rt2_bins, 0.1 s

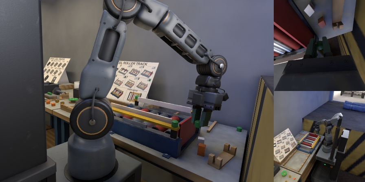R 326 -229 120, -13 4 -99, -26 -97 0, 21. Base. Camera -223 -362 299, 79 59 -17, 60 -80 6

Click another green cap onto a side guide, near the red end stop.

0 148 134 136 128 128 128 255 128 128 128
